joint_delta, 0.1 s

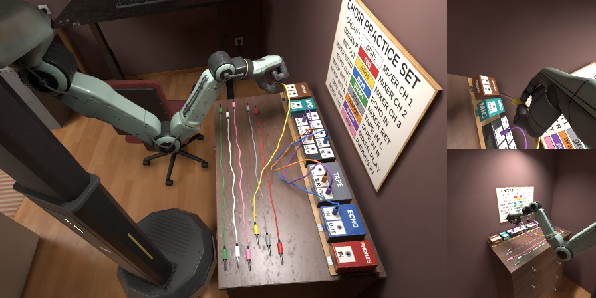R joints 60 28 115 14 -81 -34, 463 -544 195, 16 -50 -85, 85 -37 37, 0, tips 23 44 128, 24 69 131, 8 53 76, -13 51 68. Torso joints 682. Base. Camera -319 -712 797, 57 32 -76, 36 -92 -12

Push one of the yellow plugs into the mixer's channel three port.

R533519472553533395500t502519489i505481488m500500500r500500500 B500500500
